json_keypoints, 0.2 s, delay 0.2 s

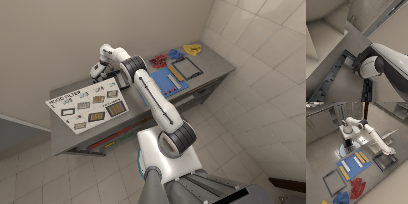R 718 375 931, 6 3 -100, -13 99 2, 0, tips 22 58 176, 34 75 178, 10 76 177, -14 61 80, -31 59 72. Base. Camera 6 138 1640, 47 -15 -87, -31 -95 0
{"arm": {"points": [711.6, 371.1, 1051.0, 719.7, 364.9, 931.0, 717.0, 384.8, 931.5], "thumb": [21.9, 58.0, 176.5], "index": [34.1, 75.1, 177.7], "middle": [10.2, 75.6, 177.4], "ring": [-14.2, 60.8, 79.7], "little": [-31.0, 59.4, 72.3]}, "base": [0.0, 0.0, 0.000]}

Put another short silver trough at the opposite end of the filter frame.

{"arm": {"points": [707.7, 385.5, 1033.5, 717.1, 380.0, 913.6, 714.6, 399.9, 914.1], "thumb": [24.5, 84.5, 165.4], "index": [30.8, 63.0, 172.6], "middle": [8.2, 62.7, 170.6], "ring": [-14.6, 60.5, 79.8], "little": [-30.3, 58.9, 72.8]}}
